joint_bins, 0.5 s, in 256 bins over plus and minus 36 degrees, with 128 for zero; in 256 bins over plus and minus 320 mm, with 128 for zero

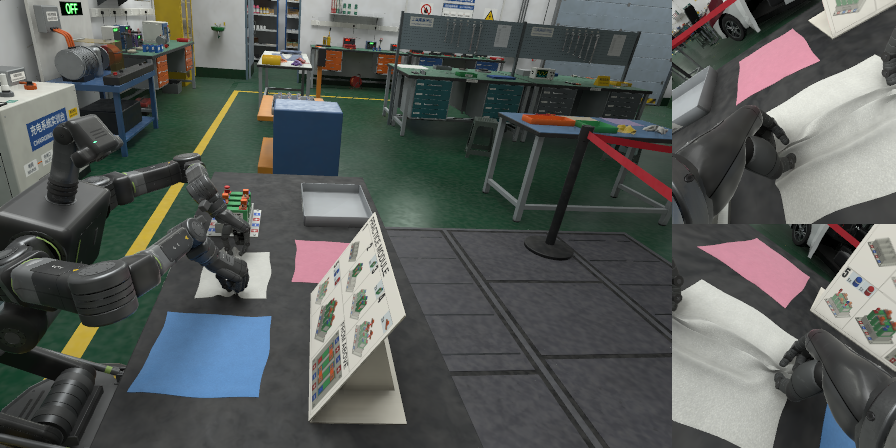R joints 127 38 -103 119 67 -67 89, 532 -68 813, -2 17 -98, 100 5 -1, 1, tips 16 37 121, 16 62 123, 6 43 72, -10 41 64, -21 39 58. L joints 111 50 -84 125 63 -79 83, 521 129 814, -1 -18 -98, -100 -4 2, 7, tips 16 -29 124, 17 -59 123, 7 -43 72, -10 -40 64, -22 -39 58. Torso joints 102. Base. Camera 658 -1080 1513, 13 89 -44, 99 -10 8

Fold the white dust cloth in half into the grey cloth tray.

127 128 128 128 127 128 129 0 128 131 127 128 125 127 128 128 126 128 128 126 128 128 127 128 128 128 129 128 128 129 0 128 126 128 128 129 128 128 128 126 128 128 126 128 128 127 128 128 128 128
